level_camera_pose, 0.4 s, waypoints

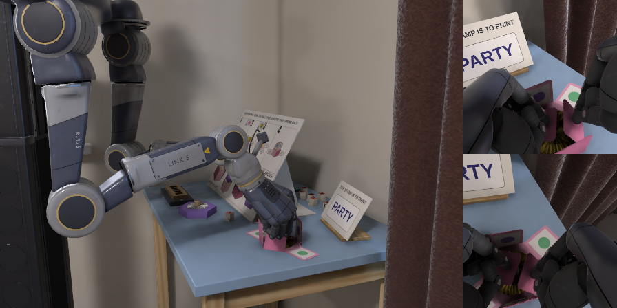R 90 328 836, -2 89 45, 85 25 -46, 0, tips 21 44 80, 17 48 125, 6 43 74, -10 40 66, -22 39 60. L 109 341 881, 7 85 -52, -100 8 1, 0, tips 21 -44 81, 17 -48 125, 6 -44 75, -10 -40 66, -22 -39 60. Base. Camera 369, 0 18 98, 100 2 0
R522582459498589545585525454000t500500500i500500500m500500500r500500500l500500500 L527585470507585448400508501000t500500500i500500500m500500500r500500500l500500500 B500500500

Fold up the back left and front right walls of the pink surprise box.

R523582459t500500499m500501501 L528583472507585448400508501000i499499500
